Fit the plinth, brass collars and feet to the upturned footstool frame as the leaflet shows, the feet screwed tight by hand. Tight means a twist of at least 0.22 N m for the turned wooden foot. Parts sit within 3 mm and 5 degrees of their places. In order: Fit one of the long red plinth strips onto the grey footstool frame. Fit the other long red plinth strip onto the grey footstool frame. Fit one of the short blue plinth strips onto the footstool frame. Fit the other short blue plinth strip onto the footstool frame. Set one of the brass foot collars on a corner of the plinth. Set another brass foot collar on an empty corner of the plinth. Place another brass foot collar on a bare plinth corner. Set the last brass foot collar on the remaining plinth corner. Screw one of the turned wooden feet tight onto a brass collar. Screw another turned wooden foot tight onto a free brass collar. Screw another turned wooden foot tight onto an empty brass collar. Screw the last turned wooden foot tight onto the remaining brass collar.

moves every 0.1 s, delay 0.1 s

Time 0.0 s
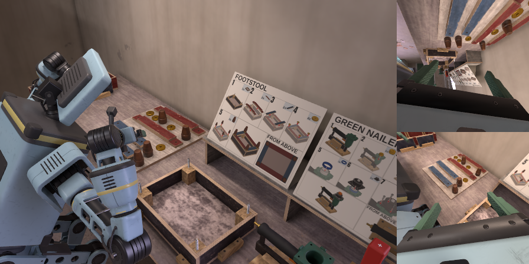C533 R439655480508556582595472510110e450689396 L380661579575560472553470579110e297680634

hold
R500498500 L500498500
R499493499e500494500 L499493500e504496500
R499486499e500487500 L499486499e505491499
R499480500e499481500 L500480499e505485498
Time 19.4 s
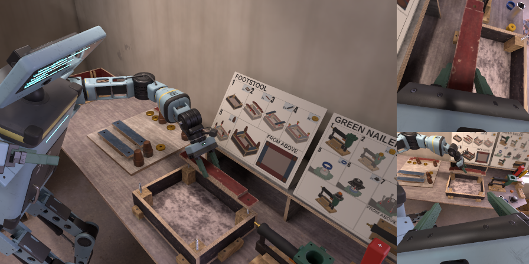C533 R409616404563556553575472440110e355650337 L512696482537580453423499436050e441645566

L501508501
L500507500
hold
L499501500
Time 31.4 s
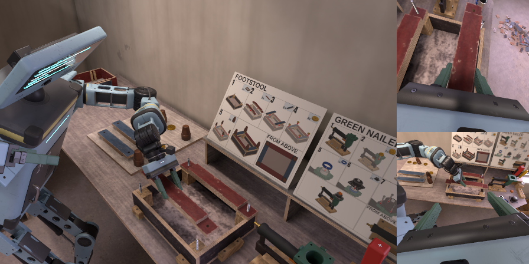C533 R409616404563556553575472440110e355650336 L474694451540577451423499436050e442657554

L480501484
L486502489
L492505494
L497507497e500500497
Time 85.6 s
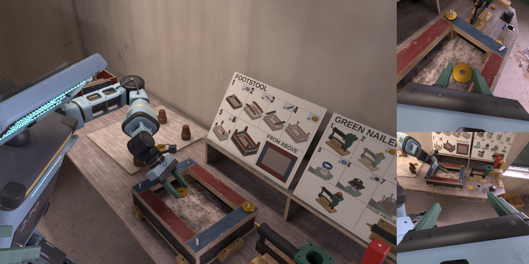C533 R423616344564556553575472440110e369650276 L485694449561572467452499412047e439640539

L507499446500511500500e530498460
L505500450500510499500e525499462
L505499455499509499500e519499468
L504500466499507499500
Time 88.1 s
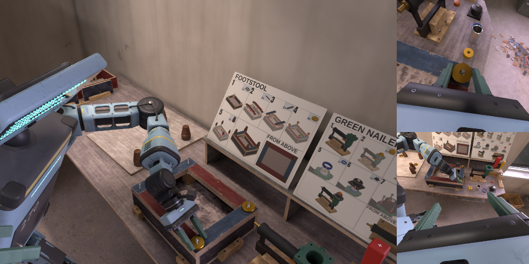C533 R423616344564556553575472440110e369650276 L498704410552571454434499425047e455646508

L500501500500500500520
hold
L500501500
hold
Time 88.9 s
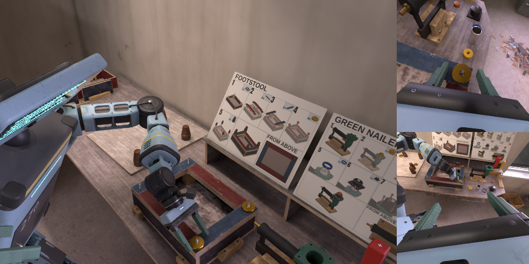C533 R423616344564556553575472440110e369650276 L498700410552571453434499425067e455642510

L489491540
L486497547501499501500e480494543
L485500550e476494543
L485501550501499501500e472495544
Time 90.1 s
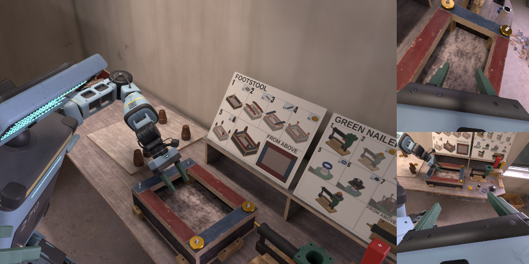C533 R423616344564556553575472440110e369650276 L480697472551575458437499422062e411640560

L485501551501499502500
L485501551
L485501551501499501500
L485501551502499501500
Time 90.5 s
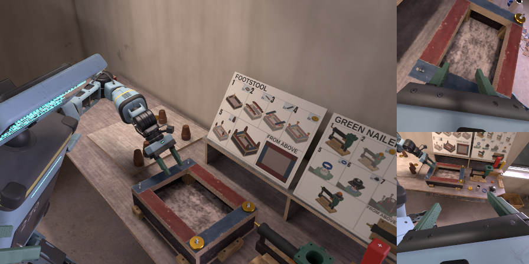C533 R423616344564556553575472440110e369650276 L474697493550576459438499421062e388644568

L485501551502499502500
L485501552501499502500
L485501552501499501500e462511497
L485501551502499501500e466512496
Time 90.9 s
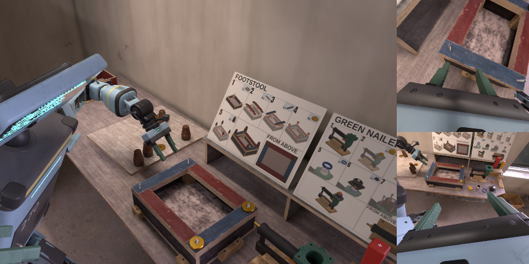C533 R423616344564556553575472440110e369650276 L468697515549578461439499420062e369648568

L485501551501499501500
L484501551501499502500
L484501551501499502500
L485501550502499502500e484506496
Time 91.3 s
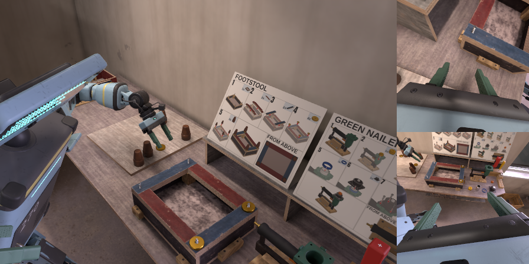C533 R423616344564556553575472440110e369650276 L462697537548579463440499420062e358651566

L485505550e489509496
L485512548501499501500
L488522540501498501500
L491533527
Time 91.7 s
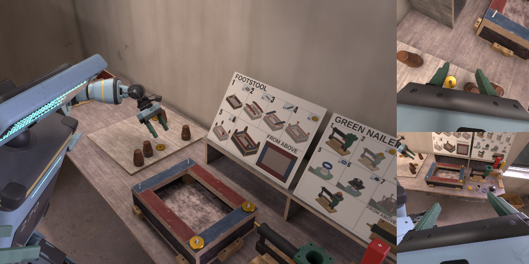C533 R423616344564556553575472440110e369650276 L456701558548580464441499419062e354654565

L496533514e502504500
L498527506e503505500
L500517501e502503500
L500508500
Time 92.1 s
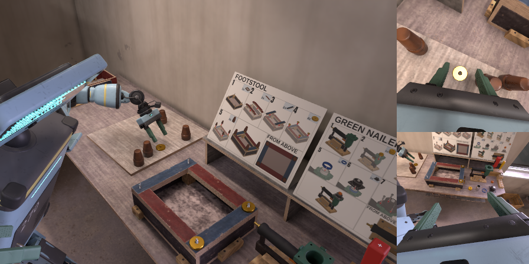C533 R423616344564556553575472440110e369650276 L454713564548581465442499418062e355655565

hold
hold
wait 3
L500499500
hold
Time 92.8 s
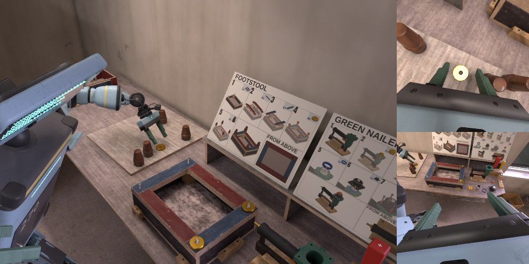C533 R423616344564556553575472440110e369650276 L454715564548581465442499418062e355655565

hold
hold
L501507500
L501514500500501500500
L501517500
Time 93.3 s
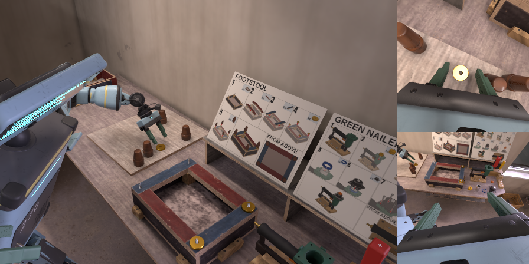C533 R423616344564556553575472440110e369650276 L455716564548581465442499419062e356655565

L501518500
L501516500
L500513500
L499508500
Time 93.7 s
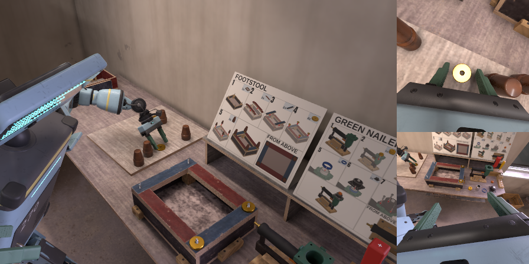C533 R423616344564556553575472440110e369650276 L455723564547581465442499419062e358655566

Le499504499
hold
L500499500500500500476
hold
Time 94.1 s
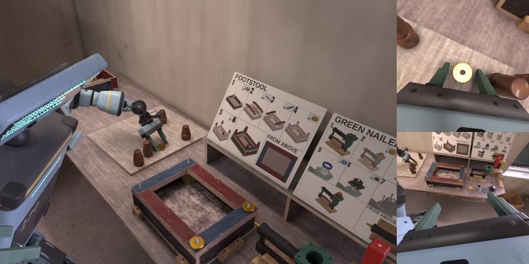C533 R423616344564556553575472440110e369650276 L455725564548581465442499419062e358656566

hold
hold
hold
hold
L501489500
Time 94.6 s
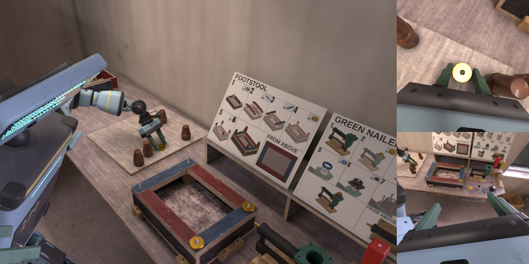C533 R423616344564556553575472440110e369650276 L455725564548581465442499419046e358656566

L501477500
L500466499
L500459499e491498498
L502456497500499500500e495498499
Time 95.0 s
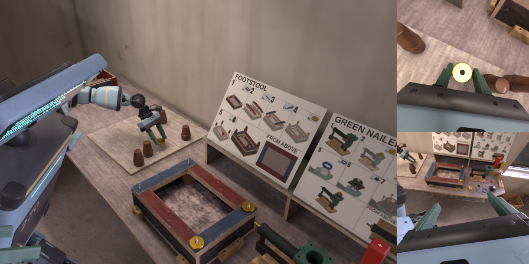C533 R423616344564556553575472440110e369650276 L455711563547581465442499419046e355654565

L504456493499498500500e498496500
L509462483499495500500e501494501
L515469472500492500500e503494502
L520481461501490500500e509493503
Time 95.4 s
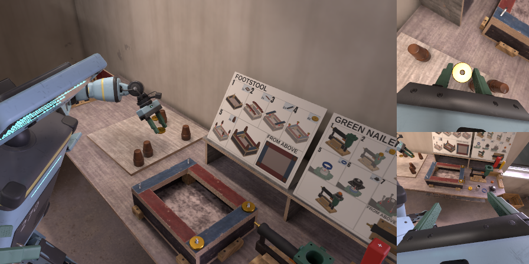C533 R423616344564556553575472440110e369650276 L458695557549581469448499415046e355652565

L522491455500488499500e513492504
L524497453500487499500e519491505
L523500452499486500500e527491506
L523499452499486500500e536491505
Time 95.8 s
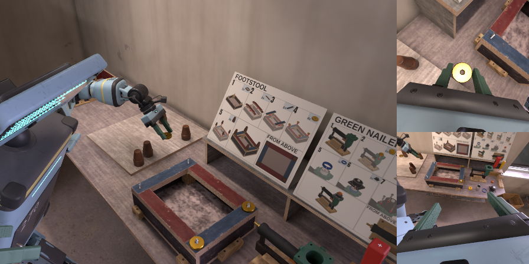C533 R423616344564556553575472440110e369650276 L468693537554581479465500406046e363648567

L522500452500486500500e543492504
L522499455500487500500
L519499461500489500500
L514502470500491500500
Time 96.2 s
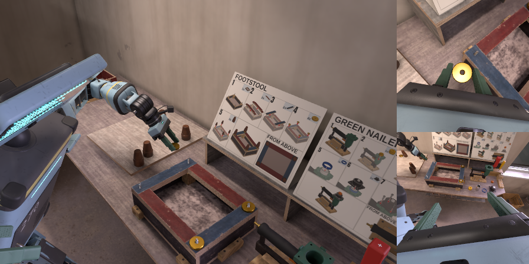C533 R423616344564556553575472440110e369650276 L476693518557582491483500401046e383644568

L509503480499494500500
L504502490499497500500
hold
L500500500
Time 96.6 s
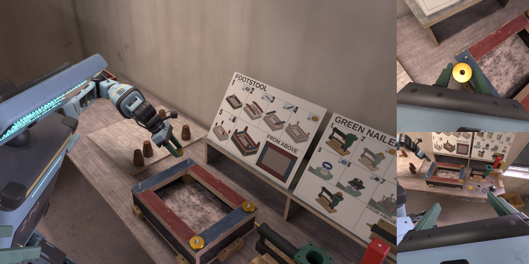C533 R423616344564556553575472440110e369650276 L479694513557582493489500401046e390643567

L500500500
L501500499
L509500498
L518501496
L523502495
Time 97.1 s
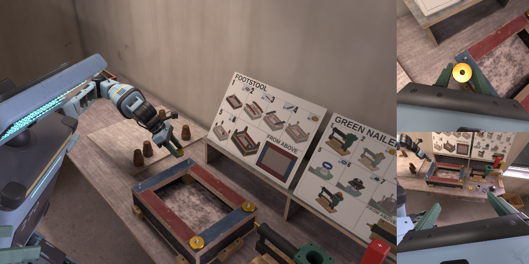C533 R423616344564556553575472440110e369650276 L481694512557582493489500401046e394642566

L523503495
L516505497
L508508499
L502511500
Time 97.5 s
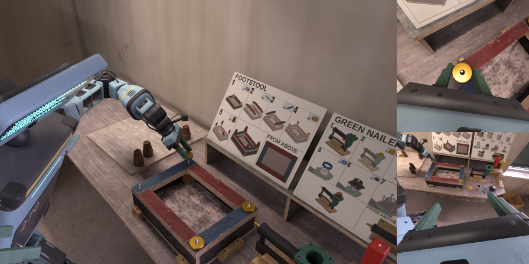C533 R423616344564556553575472440110e369650276 L489697510557582493489500401046e401642564

L500513500
L500513500
L499513500
L499509499
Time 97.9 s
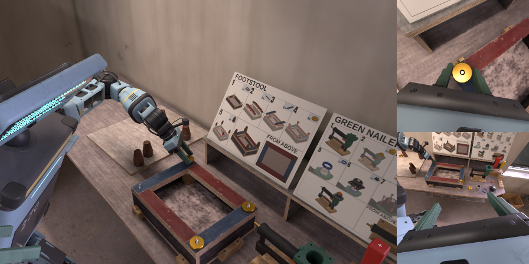C533 R423616344564556553575472440110e369650276 L490702510557582494489500401046e402643564

hold
hold
hold
L500500500500500500520
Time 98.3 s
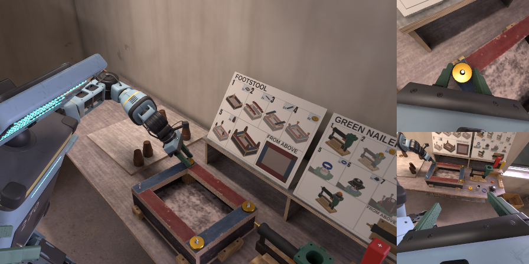C533 R423616344564556553575472440110e369650276 L490704510557582493489500401046e402643564

hold
hold
hold
L500494501
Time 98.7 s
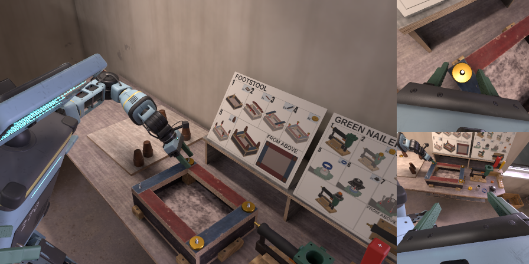C533 R423616344564556553575472440110e369650276 L490704510557582493489500401066e402643564

L500484501
L497480509500500500497
L492484524500500499500
L488490538
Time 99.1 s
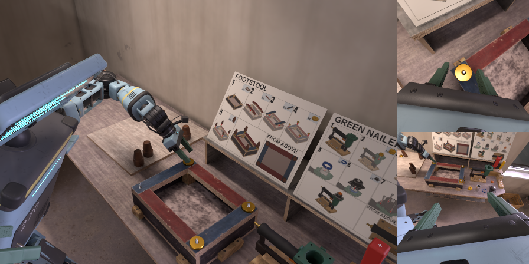C533 R423616343564556553575472440110e369650276 L488697515558581493489500401063e397643566

L485495545500500499500
L484499548500500499500
Re500501500 L483501549500500498500e458509503
L484500549
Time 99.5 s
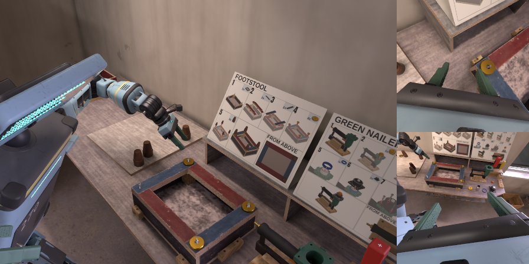C533 R423616344564556553575472440110e369650276 L482696535559580493489500401063e379645568

L484499548499500499500
L483500549500500499500
L483500549500500498500e472508496
L484500549
